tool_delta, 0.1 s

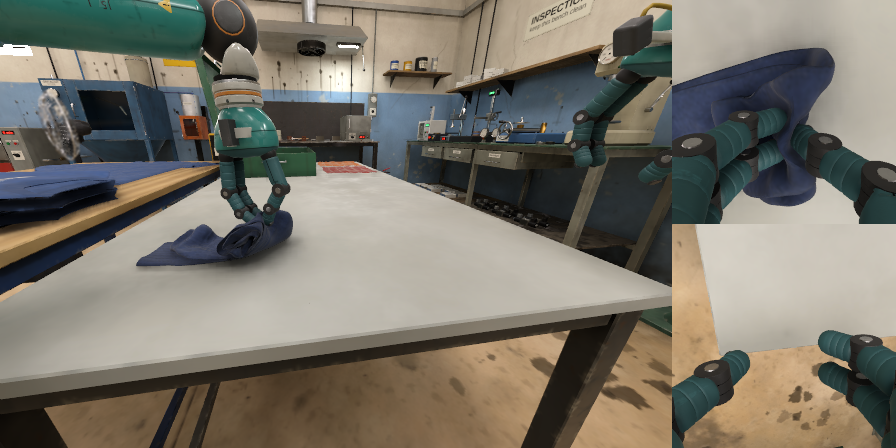R 339 27 294, -1 98 18, -18 -18 97, 44, tips 0 -31 146, 12 30 146, -12 30 147. L -116 112 350, 7 100 -2, 96 -7 -26, 1, tips 0 12 146, 12 -6 147, -12 -6 147. Base. Head 0 20. Camera 173, 0 34 94, 100 0 0

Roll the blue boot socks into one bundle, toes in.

R500500500500500500501t500500500i500501500m500500500 L497491493485500491499t500468481i500524486m500524487 B500500500 E500500
